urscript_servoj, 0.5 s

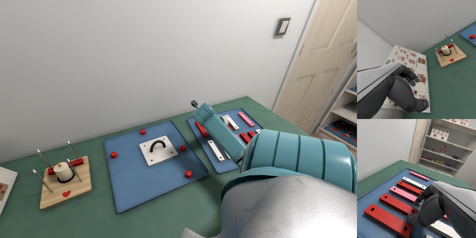R joints -3 34 35 100 -7 -96 108, 293 -682 35, 30 -27 -91, -67 -74 0, 15, tips 15 26 124, 15 68 126, 7 43 74. L joints 74 24 -57 119 42 -106 61, 483 69 225, 0 0 -100, -99 16 0, 50, tips 15 -14 124, 21 -79 125, 4 -79 125. Torso joints 290. Base. Head -59 37. Camera 120 -74 559, 41 -68 -60, -86 -52 0
servoj([-0.0481, 0.5863, 0.6035, 1.7475, -0.1301, -1.6822, 1.8884]) # right
rq_move(215) # right
set_thumb([0.015, 0.026, 0.124]) # right
set_index([0.015, 0.068, 0.126]) # right
set_middle([0.007, 0.043, 0.074]) # right
servoj([1.2864, 0.4160, -0.9896, 2.0781, 0.7367, -1.8587, 1.0730]) # left
rq_move(122) # left
set_thumb([0.015, -0.014, 0.124]) # left
set_index([0.021, -0.079, 0.125]) # left
set_middle([0.004, -0.079, 0.125]) # left
set_torso([0.290])
set_base([0.000, 0.000, 0.0000])
set_head([-1.0283, 0.6489])

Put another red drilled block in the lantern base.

servoj([-0.0481, 0.5669, 0.5912, 1.7127, -0.1461, -1.6378, 1.9047]) # right
set_middle([0.007, 0.043, 0.075]) # right
set_index([0.021, -0.080, 0.125]) # left
set_base([0.000, 0.000, -0.0002])
set_head([-1.0255, 0.6486])
